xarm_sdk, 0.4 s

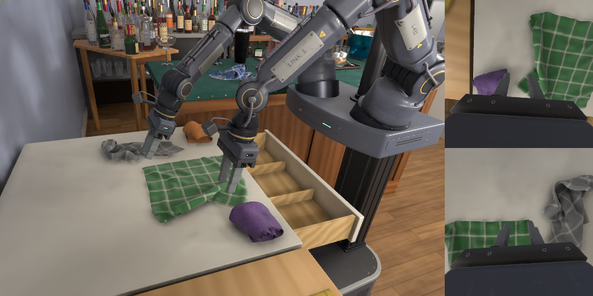R 720 -91 856, 44 0 -90, 0 -100 0, 38. L 577 168 882, 21 0 -98, 0 -100 0, 38. Base. Camera 837 680 1301, -37 -79 -49, -91 41 4
right.set_servo_cartesian([719.5, -90.7, 855.9, 179.8, -26.1, 0.0])
right.set_gripper_position(291)
left.set_servo_cartesian([576.6, 167.5, 882.0, 180.0, -12.1, 0.1])
left.set_gripper_position(295)
base.move(0.0, 0.0, 0.0)

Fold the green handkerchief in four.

right.set_servo_cartesian([721.2, -79.2, 854.9, 179.7, -26.5, -1.0])
left.set_servo_cartesian([548.4, 156.0, 879.3, 179.8, -13.8, -1.2])
base.move(-0.1, 0.0, 0.0)
